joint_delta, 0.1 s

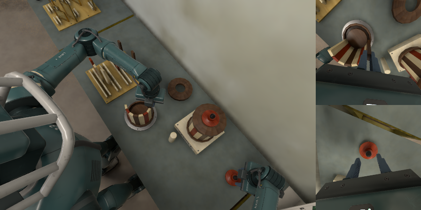R joints 96 46 -124 65 -72 65 -109, 548 -392 74, 0 0 -100, -84 -54 0, 47. L joints 80 29 -81 107 -97 96 122, 413 79 166, -1 0 -100, 71 -71 -1, 9. Torso joints 338. Base. Camera 256 -169 871, 24 30 -93, 81 -58 2

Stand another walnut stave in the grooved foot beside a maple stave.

R500500500501500500500500 L490504496508489489509491
